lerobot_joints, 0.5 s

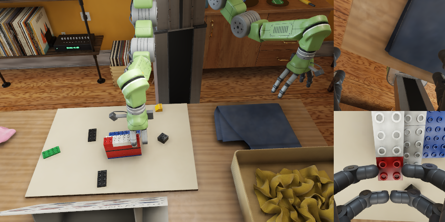R joints 14 -9 60 59 125 140 -61, 496 -307 94, 1 -2 -100, -99 13 -2, 26, tips 18 -20 129, 18 22 128, -18 8 126, -18 -8 126. L joints 21 -28 81 62 115 154 -164, 426 328 143, 0 -1 -100, 20 -98 1, 126, tips 18 74 147, 18 -74 147, -18 -74 147, -18 74 147. Torso joints 732. Base. Camera 1099 -332 824, -69 15 -71, 23 97 -2
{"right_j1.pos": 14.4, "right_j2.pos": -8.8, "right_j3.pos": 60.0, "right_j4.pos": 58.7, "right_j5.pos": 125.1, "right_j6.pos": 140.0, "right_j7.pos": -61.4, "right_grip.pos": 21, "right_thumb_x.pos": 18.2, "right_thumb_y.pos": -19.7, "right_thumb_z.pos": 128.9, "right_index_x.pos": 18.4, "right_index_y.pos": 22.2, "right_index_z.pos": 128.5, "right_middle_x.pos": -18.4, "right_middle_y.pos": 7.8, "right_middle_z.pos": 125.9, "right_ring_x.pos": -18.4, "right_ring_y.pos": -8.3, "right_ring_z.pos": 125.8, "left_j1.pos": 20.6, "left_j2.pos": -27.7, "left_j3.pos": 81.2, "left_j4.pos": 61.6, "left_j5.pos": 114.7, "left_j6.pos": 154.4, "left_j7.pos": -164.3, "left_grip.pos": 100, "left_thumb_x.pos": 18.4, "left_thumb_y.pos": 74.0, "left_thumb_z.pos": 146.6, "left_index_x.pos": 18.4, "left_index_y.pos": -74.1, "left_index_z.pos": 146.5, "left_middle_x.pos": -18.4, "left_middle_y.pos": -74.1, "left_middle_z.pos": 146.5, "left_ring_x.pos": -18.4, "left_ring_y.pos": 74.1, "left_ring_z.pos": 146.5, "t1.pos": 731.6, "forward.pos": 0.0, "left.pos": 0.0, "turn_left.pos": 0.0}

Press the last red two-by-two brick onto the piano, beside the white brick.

{"right_j1.pos": 14.4, "right_j2.pos": -9.1, "right_j3.pos": 61.3, "right_j4.pos": 57.8, "right_j5.pos": 123.9, "right_j6.pos": 141.7, "right_j7.pos": -62.6, "right_grip.pos": 27, "right_thumb_x.pos": 18.2, "right_thumb_y.pos": -25.1, "right_thumb_z.pos": 129.4, "right_index_x.pos": 18.4, "right_index_y.pos": 27.8, "right_index_z.pos": 129.0, "right_middle_x.pos": -18.4, "right_middle_y.pos": 13.7, "right_middle_z.pos": 126.1, "right_ring_x.pos": -18.4, "right_ring_y.pos": -14.2, "right_ring_z.pos": 126.0, "left_j1.pos": 20.7, "left_j2.pos": -28.0, "left_j3.pos": 81.5, "left_j4.pos": 61.7, "left_j5.pos": 114.6, "left_j6.pos": 154.5, "left_j7.pos": -164.4, "left_grip.pos": 100, "left_thumb_x.pos": 18.4, "left_thumb_y.pos": 74.0, "left_thumb_z.pos": 146.6, "left_index_x.pos": 18.4, "left_index_y.pos": -74.1, "left_index_z.pos": 146.5, "left_middle_x.pos": -18.4, "left_middle_y.pos": -74.1, "left_middle_z.pos": 146.5, "left_ring_x.pos": -18.4, "left_ring_y.pos": 74.1, "left_ring_z.pos": 146.5, "t1.pos": 731.4, "forward.pos": 0.0, "left.pos": 0.0, "turn_left.pos": 0.0}
